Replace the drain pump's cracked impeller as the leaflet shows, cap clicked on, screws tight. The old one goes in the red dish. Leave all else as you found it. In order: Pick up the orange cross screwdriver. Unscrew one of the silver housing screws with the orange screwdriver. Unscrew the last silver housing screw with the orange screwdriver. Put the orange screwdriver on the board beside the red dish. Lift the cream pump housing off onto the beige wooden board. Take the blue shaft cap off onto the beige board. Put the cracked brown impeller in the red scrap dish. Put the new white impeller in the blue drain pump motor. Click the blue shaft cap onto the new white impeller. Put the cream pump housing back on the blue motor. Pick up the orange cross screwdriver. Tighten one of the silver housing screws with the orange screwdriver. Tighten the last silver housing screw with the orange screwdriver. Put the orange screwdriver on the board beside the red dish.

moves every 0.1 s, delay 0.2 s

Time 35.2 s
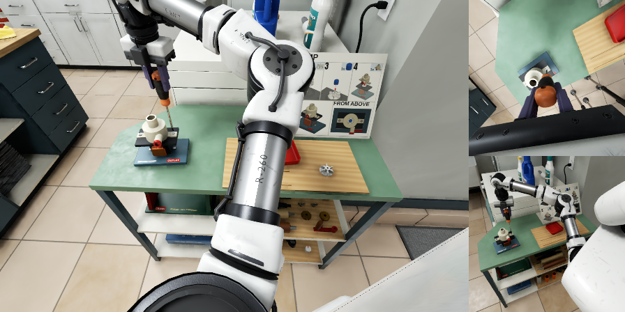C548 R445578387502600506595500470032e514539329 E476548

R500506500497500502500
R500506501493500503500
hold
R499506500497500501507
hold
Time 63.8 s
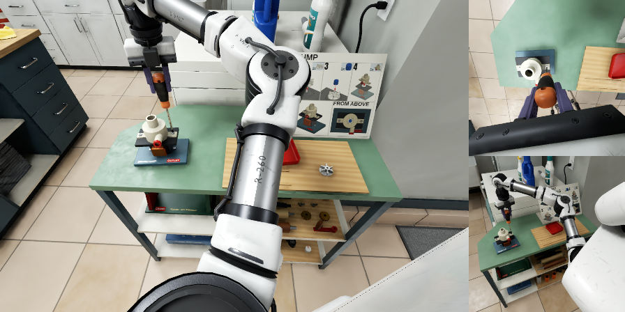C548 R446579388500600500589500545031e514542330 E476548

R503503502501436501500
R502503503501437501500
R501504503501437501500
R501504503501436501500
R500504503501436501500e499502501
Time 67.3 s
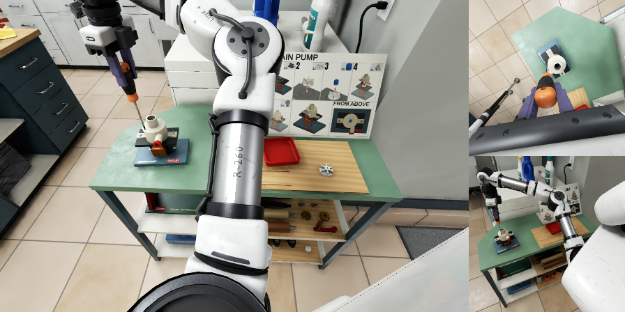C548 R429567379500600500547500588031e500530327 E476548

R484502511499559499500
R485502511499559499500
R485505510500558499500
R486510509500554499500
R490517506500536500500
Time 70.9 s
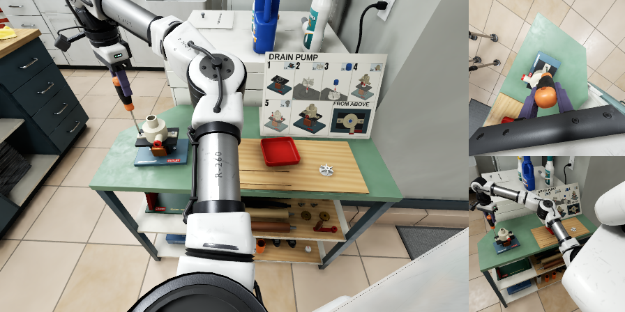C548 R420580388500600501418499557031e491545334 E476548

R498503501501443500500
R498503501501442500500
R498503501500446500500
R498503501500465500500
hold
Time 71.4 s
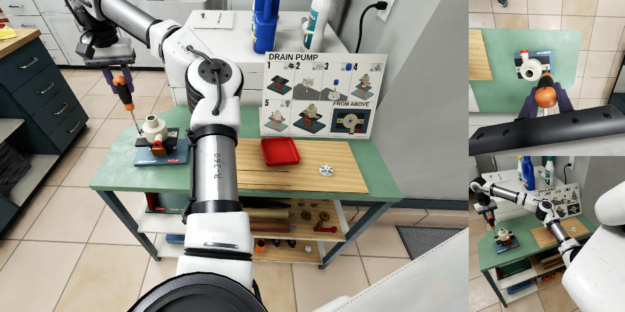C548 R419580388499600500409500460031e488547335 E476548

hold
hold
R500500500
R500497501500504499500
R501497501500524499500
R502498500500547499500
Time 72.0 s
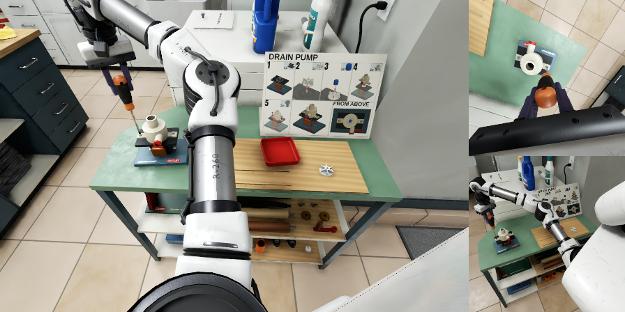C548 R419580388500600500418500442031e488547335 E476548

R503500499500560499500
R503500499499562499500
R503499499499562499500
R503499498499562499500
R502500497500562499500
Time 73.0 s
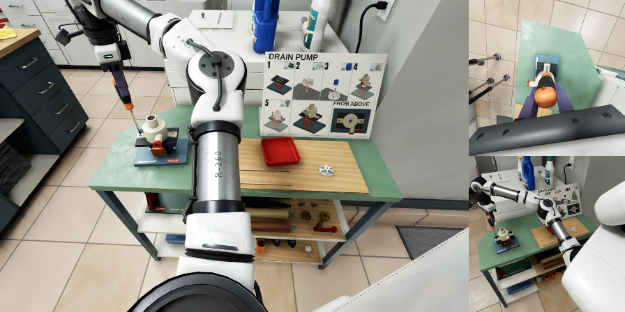C548 R420579387500600500482500598031e491542333 E476548

R498500498500563499500
R497499498500562499500
R497500499499562500500e498490496
R497499500499562500500
R497499500499563499500
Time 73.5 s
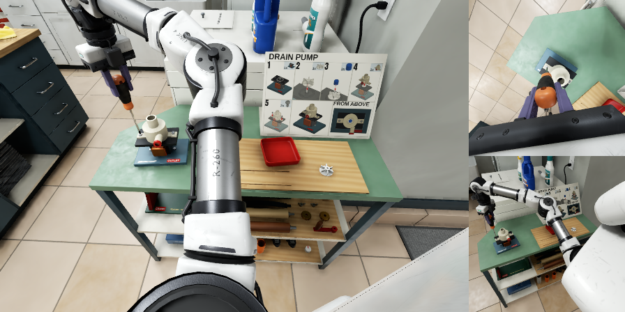C548 R419579386500600500580500560031e491538332 E476548

R497499500499563499500
R497500501499562499500
R498500502499562499500e495499499
R498502503499562499500
R499505503499559499500e498502501
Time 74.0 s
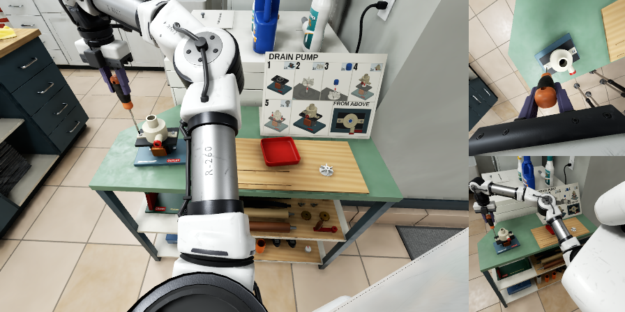C548 R418579386500600500589500454031e488535330 E476548

R499504502500538500500
R499503501500511500500
R500503499500477501500
R500503498501452501500
R501503498501439501500
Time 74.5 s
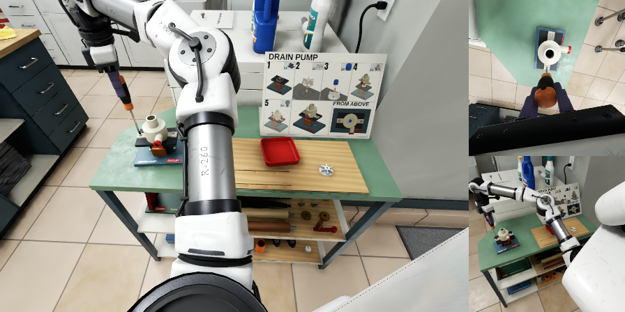C548 R418580387500600500545500411031e488535331 E476548

R502503498501437501500
R503503499500436502500
R503503499500436502500
R503503500501436501500
R503503500501436501500
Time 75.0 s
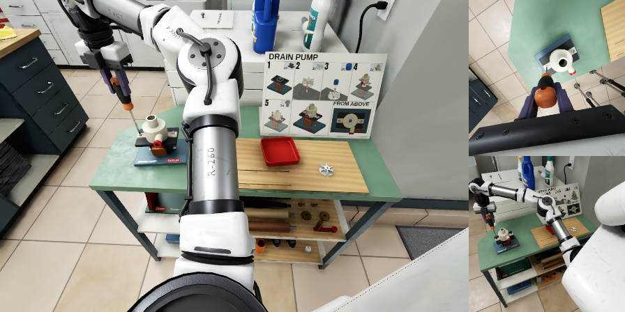C548 R419580386500600500600500496031e490539332 E476548

R503503501500436501500
R503503502500436501500
R503503502501436501500e502503502
R502503503501437501500
R502503503501437501500
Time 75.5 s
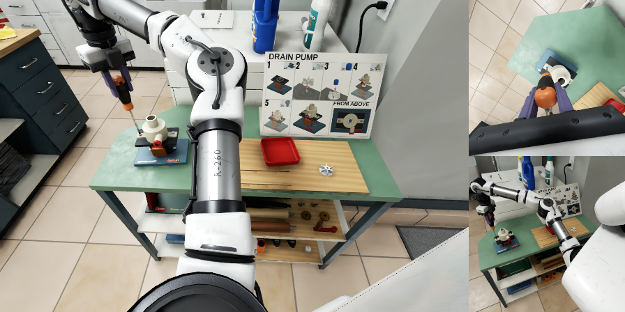C548 R420580386500600500548500588031e491542333 E476548

R501503504500436501500
R500503504500436501500
R499503503501436501500
R499503503501436501500
R498503503501436501500
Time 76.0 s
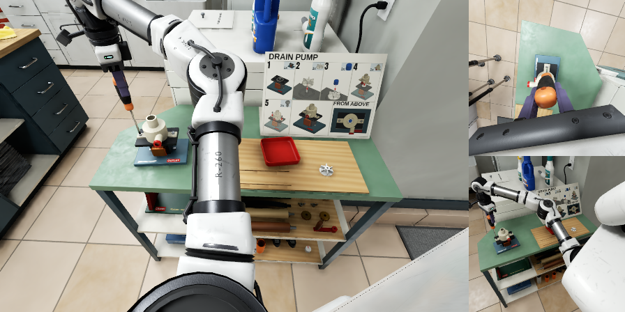C548 R420580387500600500442500582031e490544334 E476548

R498503502501436501500
R498503502501436501500
R497503501501436501500
R497503501501440501500
R498503500501461500500
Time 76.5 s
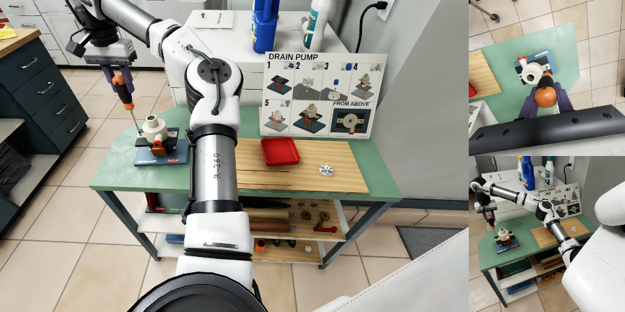C548 R419579388500600500401500483031e488547335 E476548

R499503500500484500500
R500503501
hold
hold
R500500500
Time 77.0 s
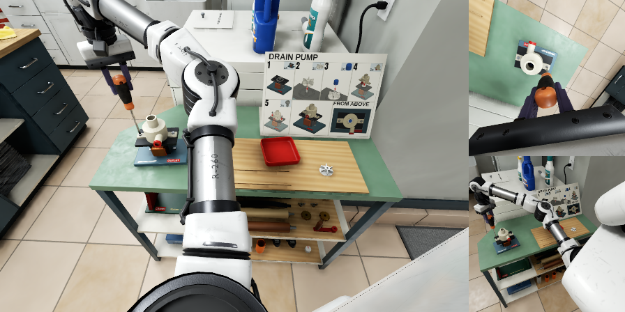C548 R418579388500600500419500442031e487547335 E476548

R500497500500503500500
R501497500500524499500
R503498500500547499500
R503500500500559499500
R503500499499562499500
R503499498499563499500
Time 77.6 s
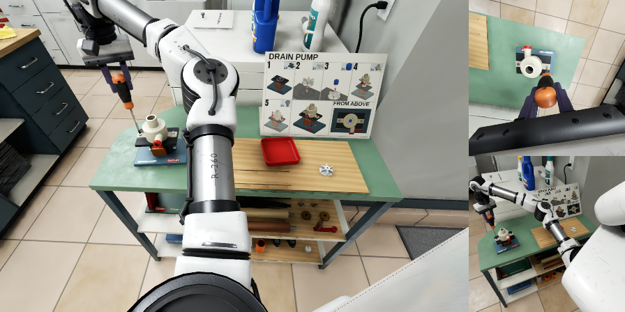C548 R419579388500600500402500482031e488546335 E476548

R503499498500563499500
R502500498500562499500
R501500497499562500500
R500500497499562500500
R500499497499563499500
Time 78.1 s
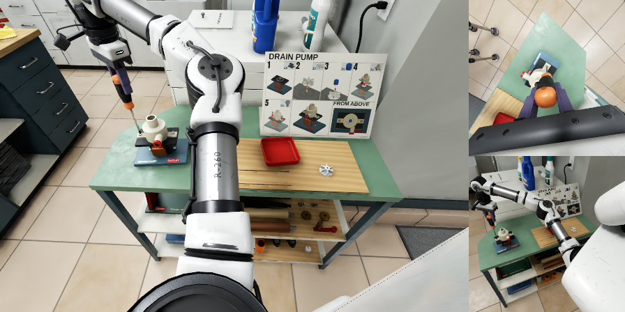C548 R420579387500600500441500581031e491544334 E476548

R499499497499563499500
R498499497499562499500
R498500498499562499500
R497500498499562499500
R497500499500563499500
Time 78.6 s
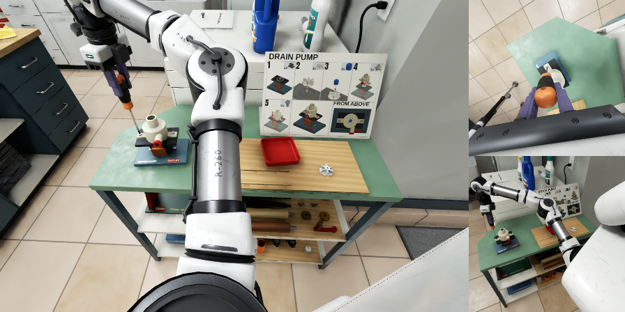C548 R420579386500600500546500589031e491540333 E476548

R497500500499563499500
R497499500499562499500
R497499501499562499500
R497500501499563499500
R498500502499563499500
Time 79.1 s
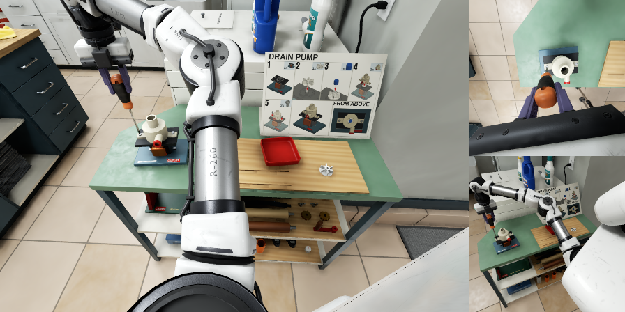C548 R418579386500600500600500497031e490537331 E476548

R498502502499562499500
R499505503500558499500e498500500
R499504502500538499500e499504501
R499503501500511500500
R500503500500478501500
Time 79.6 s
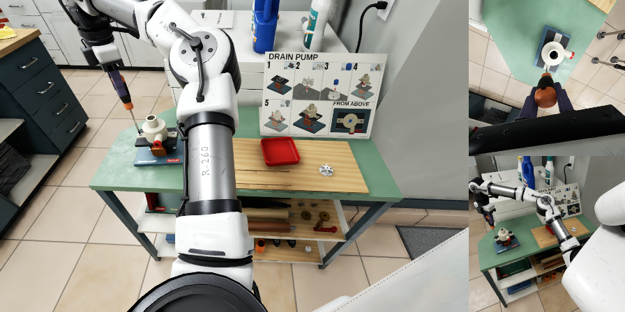C548 R418580387500600500546500411031e488535331 E476548

R501503498501452501500
R502503498501439501500
R502503498500436501500
R503503499500436501500
R503503499500436501500
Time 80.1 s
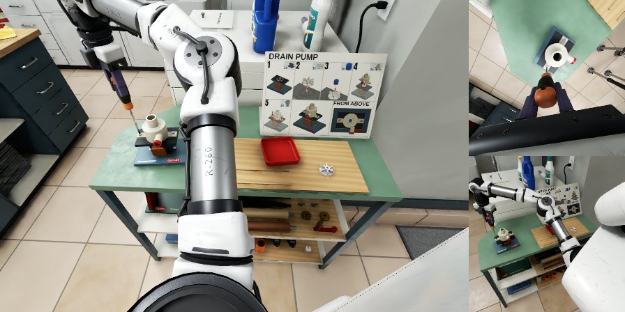C548 R418579386500600500588500453031e489538332 E476548

R503503500500436501500
R503503500500436501500
R504503501500437501500
R503503502500437501500e504503500
R503503502500436501500
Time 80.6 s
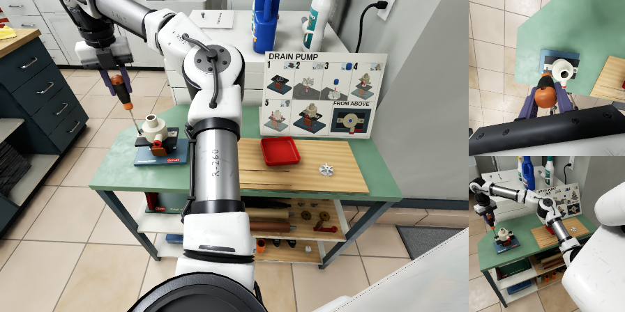C548 R419579386500600500581500559031e491541333 E476548

R502503503501436501500
R502503503501436501500
R501503504500436501500
R500503504500436501500
R500503503501436501500
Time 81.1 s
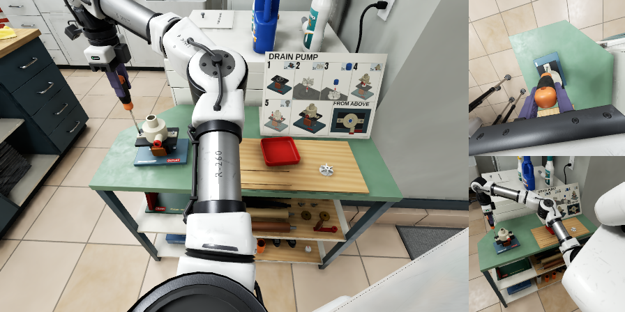C548 R420579387500600500483500599031e491543334 E476548

R499503503501436501500
R499503503501436501500
R498503502501436500500
R497503502501436501500
R497503501501437501500
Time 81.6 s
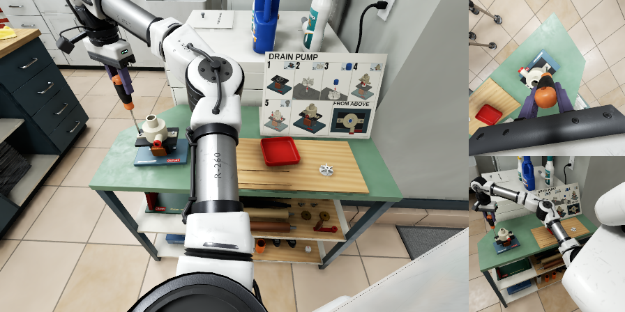C548 R420579388500600500404500527031e489546335 E476548

R498503501501441501500
R498503500501461500500
R499503501500483500500
hold
hold
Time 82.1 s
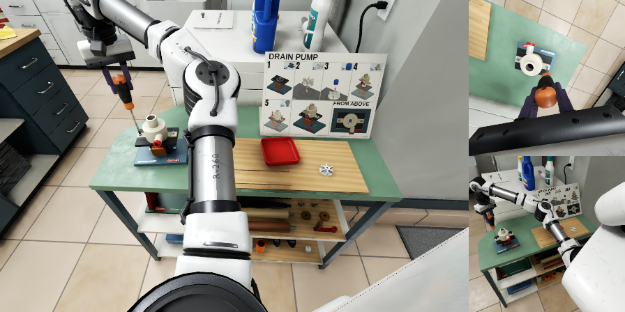C548 R418579388500600500418500443031e487547335 E476548

R500500500
R501497500500504500500
R502497501500524499500
R503498501500547499500
R502500500499559499500
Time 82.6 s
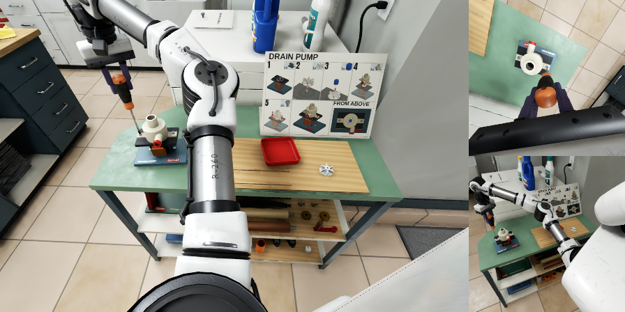C548 R419579388500600500416500446031e488547335 E476548

R503500499499562499500
R503500498499563499500
R503499497500563499500
R502499497500562499500
R501500497499562499500
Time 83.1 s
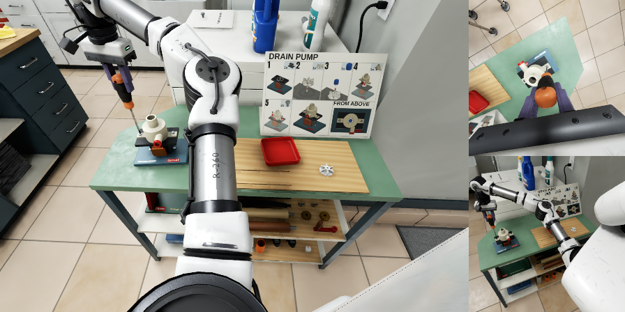C548 R420579388500600500412500547031e490545334 E476548

R500500497499562499500
R499499497499562499500
R499499497499563499500
R498500497499563499500
R498500498500563499500
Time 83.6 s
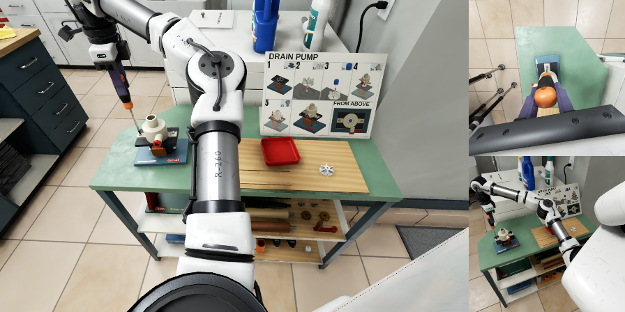C548 R420578386500600500503500600031e491542333 E476548

R498500499500562499500
R498499499500562499500
R497500499499562499500
R496499500499563499500
R497499501499563499500
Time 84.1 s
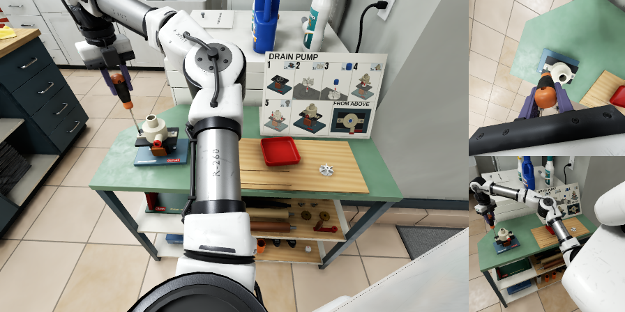C548 R419579385500600500591500540031e490538332 E476548

R497499502500562499500
R498500502500562499500
R498503502499563499500
R499505502499559500500
R499504502500537500500
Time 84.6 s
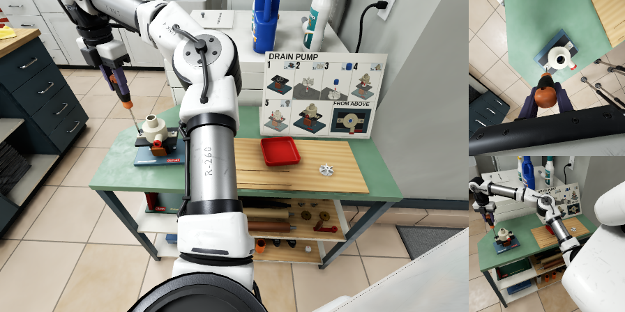C548 R418579386500600500576500435031e488535330 E476548

R499503501500510500500
R500503500500478500500
R501503499500453501500
R502503498501439501500
R502503498501436501500
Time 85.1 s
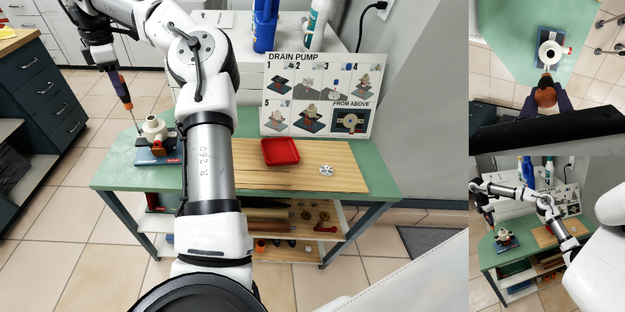C548 R418579387500600500560500420031e488535331 E476548

R502503499501436501500
R503503499500436501500
R504503500500436501500
R504503501500436501500
R503503501500437501500
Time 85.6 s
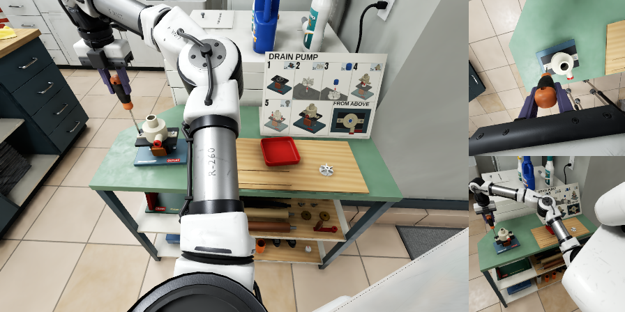C548 R419579386500600500598500518031e490539332 E476548

R503503502501437501500
R503503502501436501500
R503503503500436501500
R502503503500436501500
R501503503501436501500
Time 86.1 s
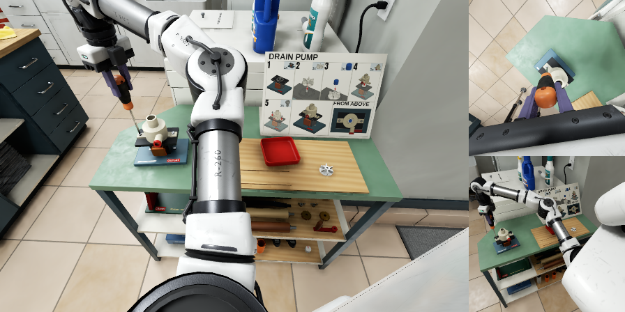C548 R420579386500600500527500596031e491542334 E476548

R500503503501436501500
R500503504500436501500
R499503504500436501500
R498503503501436501500
R498503502501436501500
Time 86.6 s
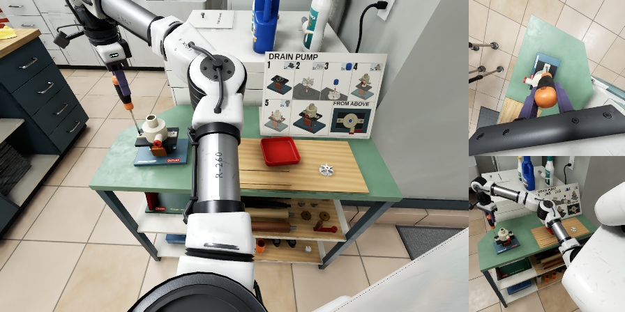C548 R420579388500600500425500566031e490545335 E476548

R497503502501436501500
R497503501501437501500
R497503500501441501500
R498503500501461500500
R499503501500483500500
